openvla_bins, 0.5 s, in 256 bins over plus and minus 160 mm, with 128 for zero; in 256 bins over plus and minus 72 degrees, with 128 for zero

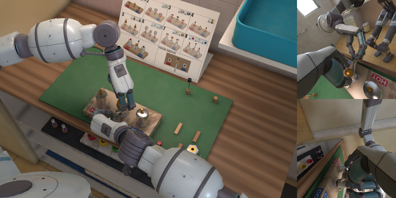R -133 69 1114, 9 -23 97, -94 -33 1, 6, tips 22 44 152, 31 73 155, 6 68 152. L -96 5 1153, 1 59 81, -49 -70 52, 37, tips 21 -29 154, 34 -87 155, 9 -86 154. Base. Camera 1043, -1 -60 -80

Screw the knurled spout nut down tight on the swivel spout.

128 128 128 128 128 128 0 127 120 133 128 132 131 128 131 129 126 128 129 126 77 60 77 128 128 128 128 128 128 128 128 128 128 128 128
